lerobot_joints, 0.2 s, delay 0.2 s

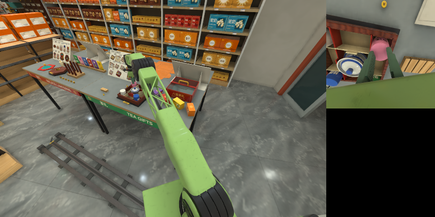R joints -8 68 41 0 71 -61, 1156 160 79, 0 0 -100, 93 -36 0, 30. Torso joints 620. Base. Head -16 43. Camera 18 172 746, 70 -20 -69, -28 -96 0
{"j1.pos": -8.3, "j2.pos": 67.6, "j3.pos": 40.7, "j4.pos": -0.1, "j5.pos": 71.5, "j6.pos": -60.7, "grip.pos": 29, "t1.pos": 619.8, "forward.pos": 0.0, "left.pos": 0.0, "turn_left.pos": 0.0, "pan.pos": -16.0, "tilt.pos": 43.4}

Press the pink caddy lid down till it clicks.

{"j1.pos": -8.3, "j2.pos": 66.7, "j3.pos": 41.3, "j4.pos": -0.1, "j5.pos": 71.7, "j6.pos": -61.3, "grip.pos": 65, "t1.pos": 619.1, "forward.pos": 0.0, "left.pos": -0.2, "turn_left.pos": 0.0, "pan.pos": -16.0, "tilt.pos": 43.4}
